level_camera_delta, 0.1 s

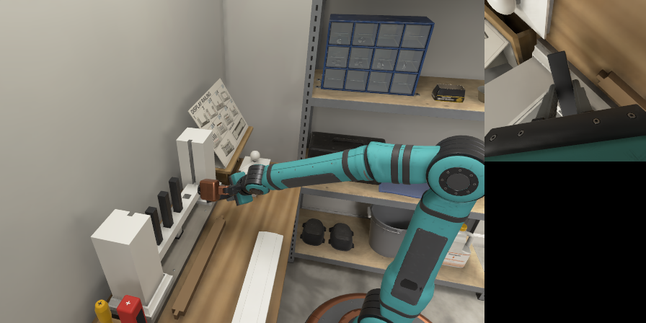R -62 780 971, -49 70 53, 28 69 -66, 26. Base. Camera 1637, -1 54 84, 100 1 0

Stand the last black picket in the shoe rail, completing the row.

R480483494492507526474 B500500500
